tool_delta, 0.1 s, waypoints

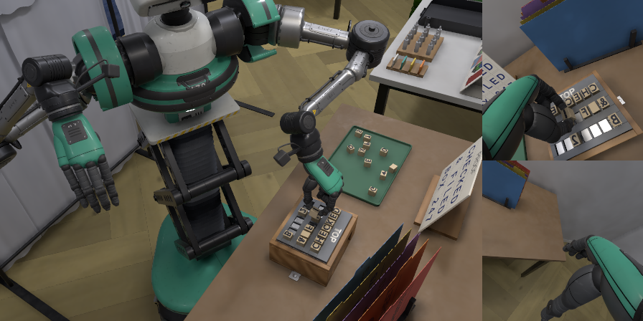R -291 589 560, 0 100 0, 48 0 -88, 96, tips 15 -12 123, 21 106 124, 4 106 125, -13 107 122, -28 104 102. L 140 812 658, -18 98 -6, -84 -12 54, 6, tips 15 -32 124, 15 -61 125, 6 -45 63, -10 -43 56, -22 -42 51. Base. Camera 954, -3 70 72, 100 5 0

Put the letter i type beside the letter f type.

R502500500501500500500t500500500i500500500m500500500r500500500 L500499516500501500494t501488496i503513496m500501500r500500500l501501500 B500500500
